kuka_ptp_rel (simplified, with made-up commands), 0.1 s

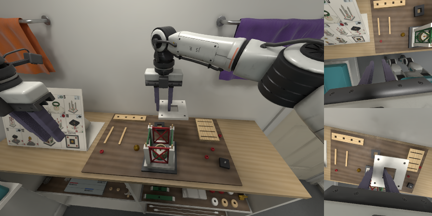R joints 104 -3 -96 53 -75 93 -127, 536 29 1056, 0 0 -100, 4 -100 0, 37. L joints 114 78 -89 122 -72 108 -129, 333 343 1097, 0 0 -100, 6 -100 0, 31. Torso joints 397. Base. Head 4 40. Camera 155 6 1376, 76 6 -64, 8 -100 0

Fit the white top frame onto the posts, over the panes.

R: PTP_REL {A1 1.49, A2 0.28, A3 0.98, A4 4.45, A5 0.92, A6 0.21, A7 5.28}
R: GRIP(28.1)
